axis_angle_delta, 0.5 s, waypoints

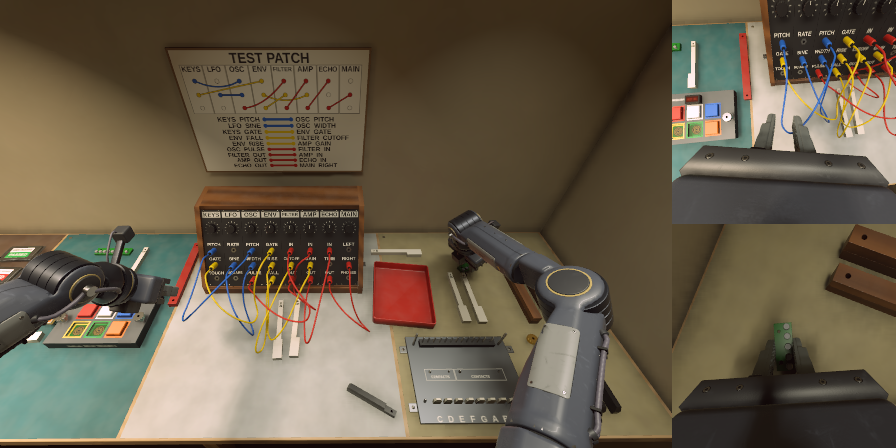R 674 -418 17, 20 -37 -91, -89 -46 -1, 25. L 436 360 217, 52 -9 -85, -17 -99 0, 24. Base. Head 0 42. Camera 57 0 747, 74 0 -67, 0 -100 0

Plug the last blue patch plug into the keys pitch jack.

right position: 0.4 0.1 0.3; rotation: 0.01 0.01 -1.00 5.2; gripper: 0.0
left position: 0.0 0.0 0.0
base: 0.0 0.0 0.0
head: -0.1 0.0
